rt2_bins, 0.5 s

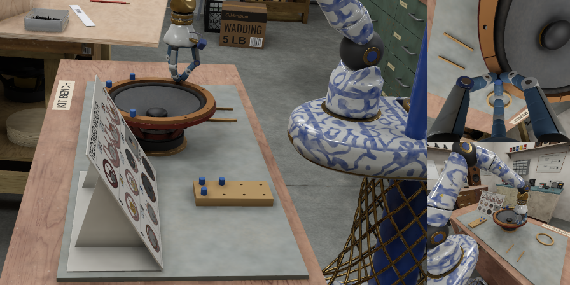R 515 -130 156, 0 1 -100, 100 5 0, 8, tips 0 -12 146, 10 5 146, -11 6 145. Base. Camera 660 1609 796, -13 -89 -43, -99 11 7

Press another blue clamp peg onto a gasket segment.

0 128 127 133 128 128 128 255 128 112 137 147 139 142 109 139 143 128 128 128
